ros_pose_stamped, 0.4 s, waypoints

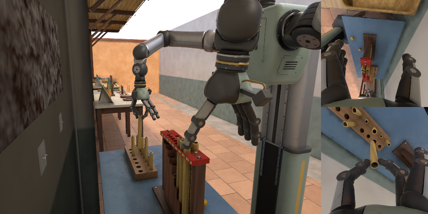R 502 -301 312, 1 1 -100, -72 69 0, 15, tips 0 -18 145, 23 88 140, 0 15 147, -23 91 138. L 475 355 415, -1 -17 -99, 100 -1 -1, 126, tips 0 76 145, 23 -74 147, 0 -74 147, -23 -74 147. Base. Camera 728 720 567, -30 -93 -20, -95 31 0
right_pose: {position: {x: 0.5022, y: -0.3009, z: 0.3117}, orientation: {x: -0.393, y: 0.920, z: 0.002, w: 0.006}}
right_gripper: {position: 0.0149}
right_thumb: {thumb_x: 0.0000, thumb_y: -0.0179, thumb_z: 0.1445}
right_index: {index_x: 0.0230, index_y: 0.0884, index_z: 0.1401}
right_middle: {middle_x: 0.0000, middle_y: 0.0147, middle_z: 0.1465}
right_ring: {ring_x: -0.0230, ring_y: 0.0908, ring_z: 0.1382}
left_pose: {position: {x: 0.4752, y: 0.3549, z: 0.4150}, orientation: {x: 0.707, y: 0.703, z: -0.064, w: 0.055}}
left_gripper: {position: 0.1261}
left_thumb: {thumb_x: 0.0000, thumb_y: 0.0757, thumb_z: 0.1449}
left_index: {index_x: 0.0230, index_y: -0.0741, index_z: 0.1465}
left_middle: {middle_x: 0.0000, middle_y: -0.0741, middle_z: 0.1465}
left_ring: {ring_x: -0.0230, ring_y: -0.0741, ring_z: 0.1465}
base: {forward: 0.0000, left: 0.0000, turn_left: 0.000}

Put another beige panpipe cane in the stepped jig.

right_pose: {position: {x: 0.4735, y: -0.2393, z: 0.3800}, orientation: {x: -0.396, y: 0.918, z: 0.006, w: 0.004}}
right_gripper: {position: 0.0000}
right_thumb: {thumb_x: 0.0000, thumb_y: -0.0128, thumb_z: 0.1429}
right_index: {index_x: 0.0230, index_y: 0.0844, index_z: 0.1420}
right_middle: {middle_x: 0.0000, middle_y: 0.0073, middle_z: 0.1436}
right_ring: {ring_x: -0.0230, ring_y: 0.0827, ring_z: 0.1429}
left_pose: {position: {x: 0.4756, y: 0.3551, z: 0.4156}, orientation: {x: 0.707, y: 0.703, z: -0.064, w: 0.055}}
base: {forward: 0.0000, left: -0.0001, turn_left: 0.000}
